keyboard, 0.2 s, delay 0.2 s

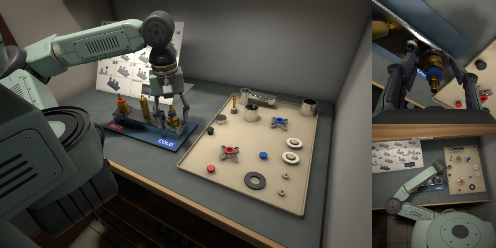R -69 340 494, 0 100 0, 99 0 12, 64. Base. Camera 403, -5 59 81, 100 9 0

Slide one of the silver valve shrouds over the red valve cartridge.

> d3 r31 w1 i1 x2
